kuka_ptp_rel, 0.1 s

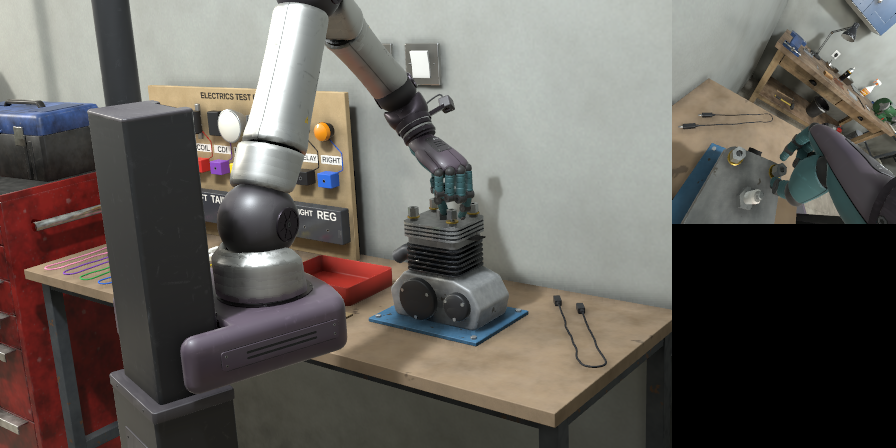R joints -22 28 7 96 -39 76 129, 494 102 1023, 1 0 -100, 12 -99 0, 15, tips 15 26 124, 15 68 126, 6 43 74, -10 40 66, -21 39 59. Torso joints 696. Base. Camera -523 -1169 1451, 50 82 -26, 84 -54 -7

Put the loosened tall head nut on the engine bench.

PTP_REL {A1 -0.06, A2 0.13, A3 -0.13, A4 -0.21, A5 0.37, A6 0.35, A7 0.65}
GRIP(6.7)
